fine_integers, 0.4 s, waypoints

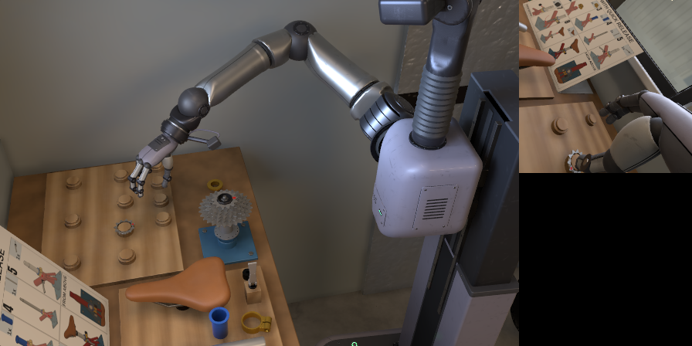R 588 -133 162, 20 16 -97, 79 55 26, 54, tips 13 6 104, 20 73 105, 5 72 105, -8 34 56. Base. Camera 466 861 1044, -8 -75 -65, -99 12 -1
58786,-13252,16176,13895,26728,3601,5376,1251,639,10435,2006,7301,10549,496,7248,10498,-807,3381,5552,0,0,0

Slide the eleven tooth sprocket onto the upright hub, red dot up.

66807,-15375,6447,14126,27724,975,5354,1273,669,10432,2010,7280,10550,499,7228,10495,-806,3381,5563,1,0,0
